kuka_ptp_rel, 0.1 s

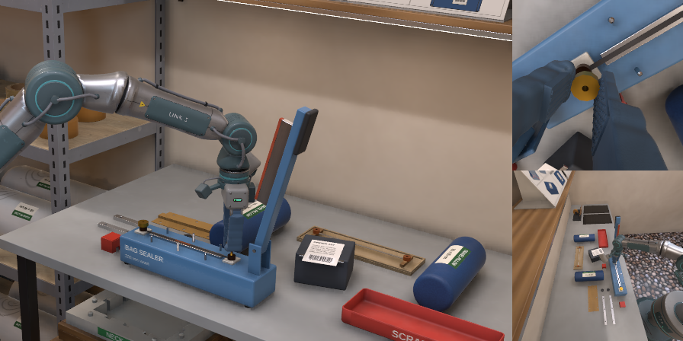R joints 56 38 73 0 69 6, 391 -539 109, 0 1 -100, 89 46 0, 22. Torso joints 19. Base. Camera -1103 -1044 854, 90 27 -34, 31 -95 4

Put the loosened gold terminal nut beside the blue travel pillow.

PTP_REL {A1 -1.36, A2 1.51, A3 -2.91, A4 0.08, A5 1.45, A6 -5.16}
GRIP(0.1)
